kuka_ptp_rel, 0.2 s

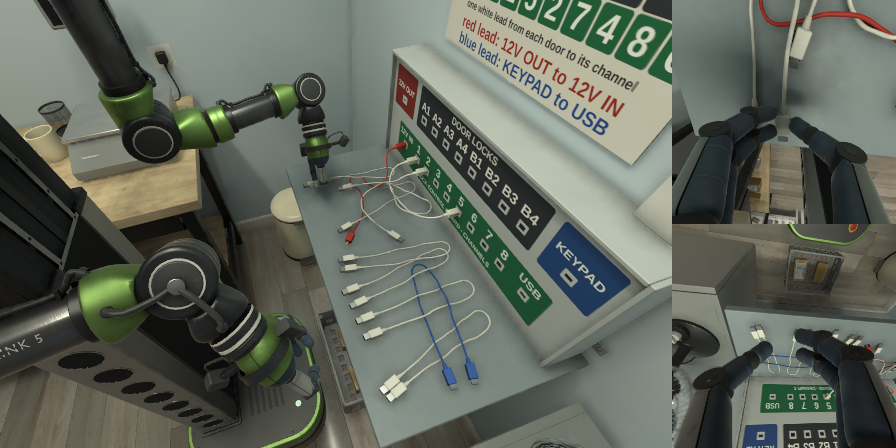R joints -9 -51 140 -42 -71 -77, 249 -261 166, 36 8 -93, -21 98 0, 23, tips 0 -21 146, 12 20 147, -12 20 147. L joints 11 -8 101 35 -100 82, 399 231 58, -1 9 -100, -3 -100 -9, 11, tips 0 13 145, 12 -15 146, -12 -14 147. Torso joints 822. Base. Camera 267 -428 657, 16 62 -76, 95 -30 -5

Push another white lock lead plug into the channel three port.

R: PTP_REL {A1 -0.03, A2 0.05, A3 -0.01, A4 0.00, A5 -0.05, A6 -0.01}
R: GRIP(23.5)
L: PTP_REL {A1 -5.16, A2 -1.86, A3 4.55, A4 -6.71, A5 1.01, A6 -13.77}
L: GRIP(0.0)
L: SET_thumb({thumb_x 0.0, thumb_y -2.2, thumb_z -0.7})
L: SET_index({index_x 0.0, index_y 1.2, index_z -0.1})
